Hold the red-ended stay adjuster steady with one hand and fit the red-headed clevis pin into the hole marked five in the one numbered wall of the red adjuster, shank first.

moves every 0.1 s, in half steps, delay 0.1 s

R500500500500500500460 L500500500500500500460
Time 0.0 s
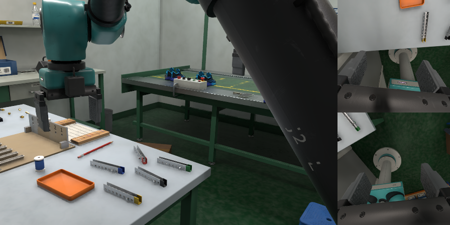C516 R564533464500600500580500560094 L452552390500600500580500560094

R489504501501502502460 L497502504502498499460
R477510504503502501460 L493502508504498495460
R454518508505504502460 L488506516509496492460
R432528510508506502460 L484508520513494490460
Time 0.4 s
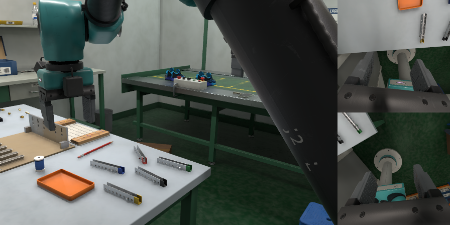C516 R560535464499600502581500559066 L451552391502600503579497561066

R416538513509508504465 L480508525512494489460
R409544514509508504500 L477510529514494488461
R407548513509508504500 L476514532514494488500
R407550513510508506500 L476512532514494488500
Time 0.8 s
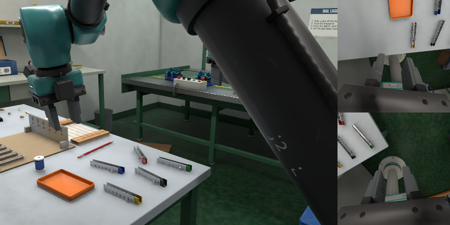C516 R541543467497600508584498554030 L447555397510599513575484564030

R408554515510508506500 L476512532513494486500
R408558515509508504500 L474514531513494486500
R412560515509508504500 L475516530514494488500
R414562514508506507500 L477516529514494488500
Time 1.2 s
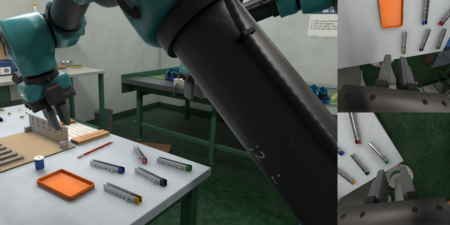C516 R521555470495599515587497548026 L441558404519595523570470565014

R416566513508506507500 L477516529511494487500
R418568514510508506500 L477518529511494487500
R422572512510508506500 L478518526513494486500
R424576513508508507500 L479520528513494486500
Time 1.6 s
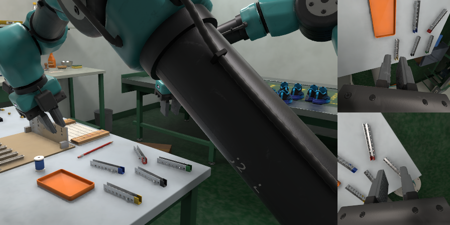C516 R503570473492597522590498543026 L436561410527590533563458565014

R429578512508508507500 L479522528513494486500
R432582510510506506500 L480522525513494486500
R441578510508506507500 L482522521511494487500
R454564508507506505500 L486520517508496489500
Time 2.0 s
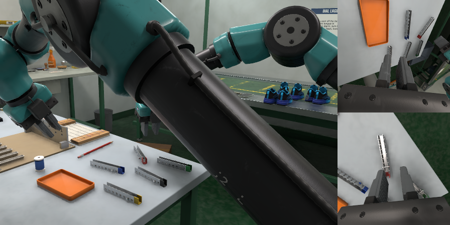C516 R487588475490595529592499538026 L432566416535584542555445563014

R467548507505504504500 L490514515507498492500
R480532505504502503500 L493508508504498495500
R490514503 L497504504
R496506500
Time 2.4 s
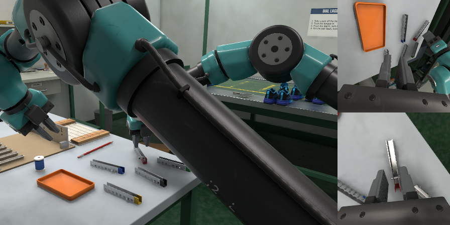C516 R481597476488594532593500535026 L430569419538580546551440562014

hold
hold
R501502502
R499510507
R497522515
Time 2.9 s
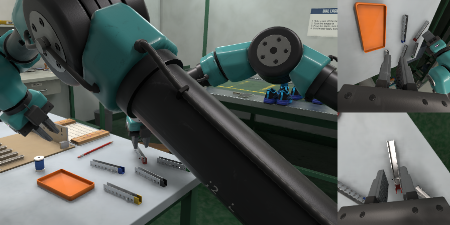C516 R481597477488594532593500536026 L430569419538580546551440562014

R497534515500502500500 L501500502
R497538511 L502500503
R498530505 L504502503
R499520503 L504502503
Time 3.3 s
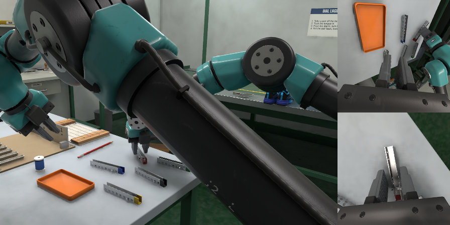C516 R480604480488594532594500535026 L430569419538580546551440562014

R500510500 L503500505
R500502500500500500474 L503502505
L505502504
L506502506
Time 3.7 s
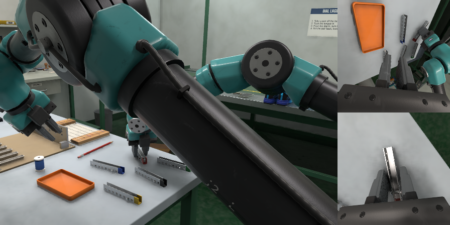C516 R480606480488594532594500535020 L431569420538580546551440562014

R500498500503494494500 L507502508
R497496499507488487500 L507502508
R495494498506482485500 L507502508
R493494499505476488500 L508502509
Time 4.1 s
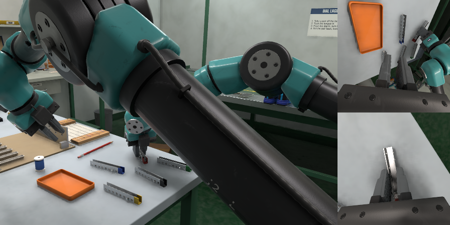C516 R480606480492594534591493540014 L432570422538580546551440562014

R493498499504470491500 L509502511
R492500498504466495500 L509502511502500499500
R494498497502466499500 L509504511
R495498496500466500500 L510504510
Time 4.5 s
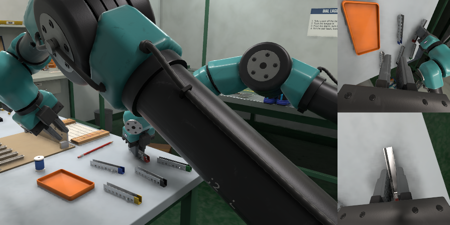C516 R478605479489593535579486560014 L434570424538580547551440561014

R496498497500466500500 L511504512
R495500496500466500500 L511504512
R495500496500466500500 L511506515
R495500496500466500500 L512504516
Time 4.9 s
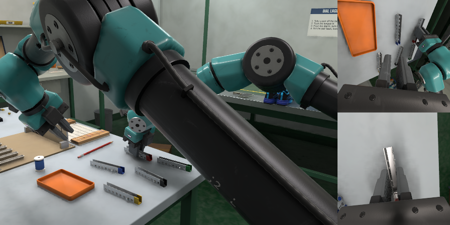C516 R477605478481593531560486578014 L436571427538580547551439561014

R497500495500466500500 L513504515
R499498494500466500500 L513504515
R499498494500468500500 L513506515
R498500492498468501500 L514506517
